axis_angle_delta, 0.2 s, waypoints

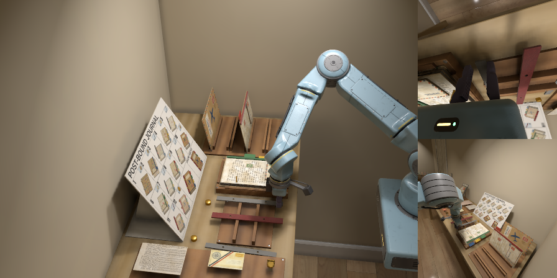R 502 21 32, 0 1 -100, 2 100 1, 27. Base. Camera 455 1249 1240, 17 -78 -61, -98 -17 -5

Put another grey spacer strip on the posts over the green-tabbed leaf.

position: 1.2 0.3 0.6
base: 0.0 0.0 0.0
